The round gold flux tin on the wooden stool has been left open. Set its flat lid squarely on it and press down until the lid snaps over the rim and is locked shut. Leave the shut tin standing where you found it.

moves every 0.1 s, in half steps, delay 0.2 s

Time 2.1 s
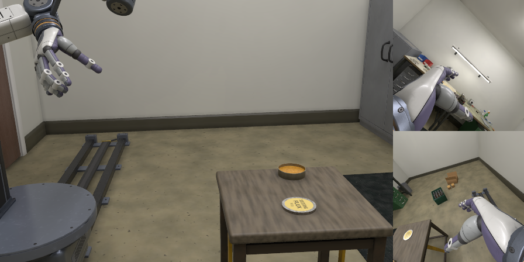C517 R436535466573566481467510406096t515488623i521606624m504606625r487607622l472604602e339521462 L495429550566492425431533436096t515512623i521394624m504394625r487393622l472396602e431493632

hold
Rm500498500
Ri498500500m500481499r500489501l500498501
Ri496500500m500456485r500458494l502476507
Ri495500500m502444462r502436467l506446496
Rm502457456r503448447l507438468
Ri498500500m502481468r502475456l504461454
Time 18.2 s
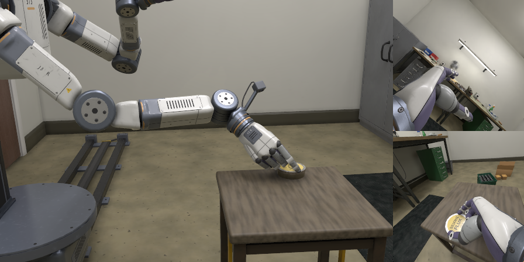C517 R553597486569572510516499401032t518515624i515579625m506545563r490542556l478542551e436559485 L495482550566492425431533436096t515512623i521394624m504394625r487393622l472396602e431546632

R500498500t499495500i500505500m500501507r500499505l501498507
Rt499494500i500506500m500500506
Rt499497500i500502500r500500502l501499503
Rm500499502
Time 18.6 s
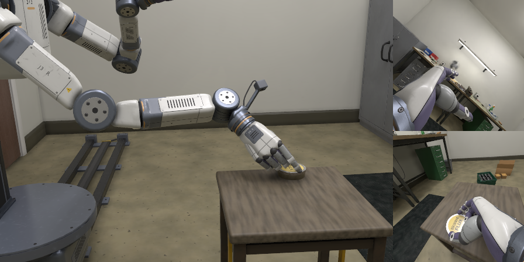C517 R553596486568572511516500401035t516512625i515581625m506544571r490541562l478540557e436559485 L495482550566492425431533436096t515512623i521394624m504394625r487393622l472396602e431546632

Rr500500502
R500494500t500501500r500500502
R498486501t500494500i500506500
R494468499501500494500t500490500i500511500
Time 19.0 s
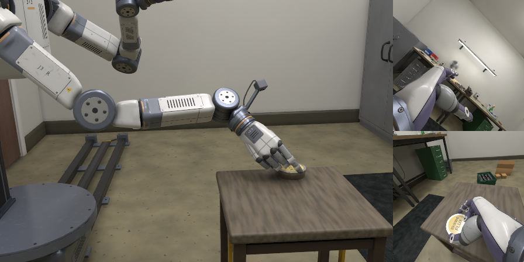C517 R553596486568572511516500401039t515509625i515584625m506544574r490541565l479539560e436559485 L495482550566492425431533436096t515512623i521394624m504394625r487393622l472396602e431546632

R486450497502500489500
R468434495504500483500i500505500e463536472
R451428491504500481500
R444440491502500482500
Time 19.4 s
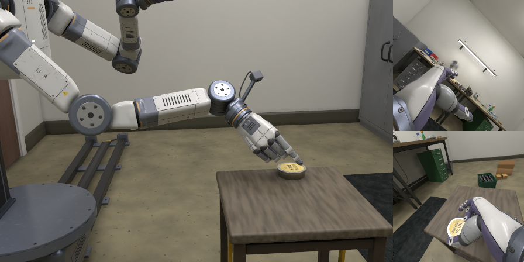C517 R551588486572568512516500401053t515501625i515594625m506544574r490541566l479539560e434561483 L495482550566492425431533436096t515512623i521394624m504394625r487393622l472396602e431546632

R450458489502500484500
R471480495
R489494498
R500500500502500499500
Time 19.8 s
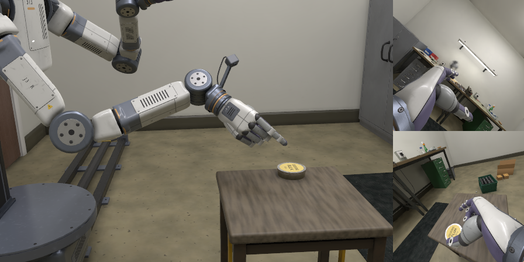C517 R541577484579559513516500401054t515500625i515594625m506544574r490541566l479539560e424569478 L495482550566492425431533436096t515512623i521394624m504394625r487393622l472396602e431546632

hold
hold
hold
hold
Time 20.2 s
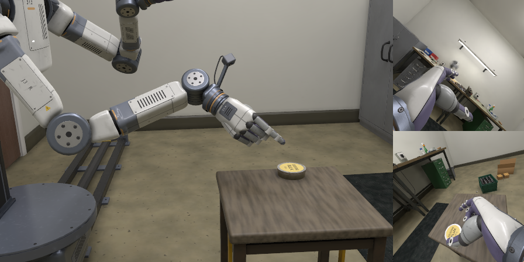C517 R541576484580559513516501401054t515500625i515594625m506544574r490541566l479539560e422570477 L495482550566492425431533436096t515512623i521394624m504394625r487393622l472396602e431546632

hold
hold
hold
hold
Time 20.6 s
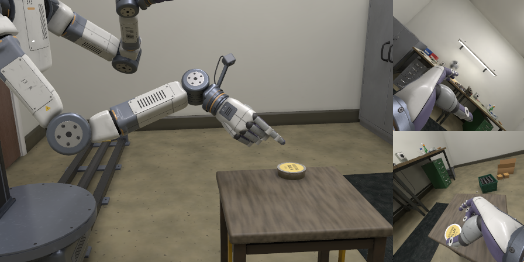C517 R541576484580559513516501401054t515500625i515594625m506544574r490541566l479539560e422570477 L495482550566492425431533436096t515512623i521394624m504394625r487393622l472396602e431546632

hold
hold
hold
hold
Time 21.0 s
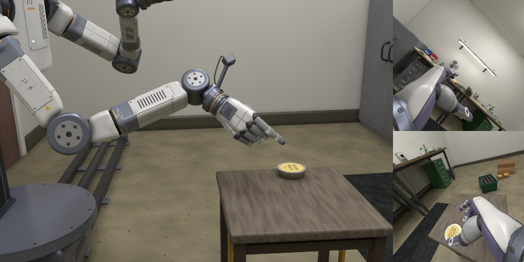C517 R541576484580559513516501401054t515500625i515594625m506544574r490541566l479539560e422570477 L495482550566492425431533436096t515512623i521394624m504394625r487393622l472396602e431546632

done
